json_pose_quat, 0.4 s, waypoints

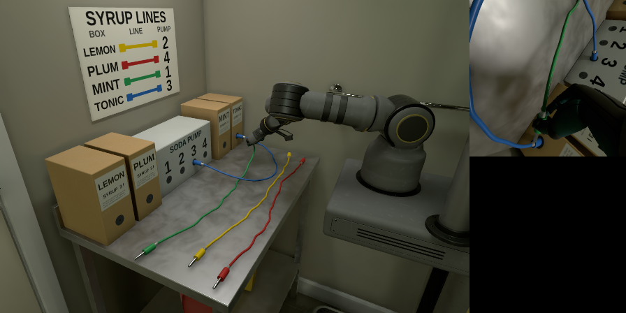R 545 -263 67, 44 -70 -56, 63 69 -36, 3, tips 18 28 104, 13 50 106, 5 38 53. Base. Camera 105 769 539, 41 -81 -43, -89 -45 0
{"arm": {"position": [0.545, -0.263, 0.067], "rotation": [0.348, 0.241, 0.851, -0.311], "gripper": 0.003, "thumb": [0.018, 0.028, 0.104], "index": [0.013, 0.050, 0.106], "middle": [0.005, 0.038, 0.053]}, "base": [0.000, 0.000, 0.000]}

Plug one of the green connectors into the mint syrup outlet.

{"arm": {"position": [0.560, -0.233, 0.058], "rotation": [0.350, -0.019, 0.892, -0.285], "gripper": 0.000, "thumb": [0.014, 0.046, 0.097], "index": [0.017, 0.032, 0.098], "middle": [0.005, 0.037, 0.053]}}
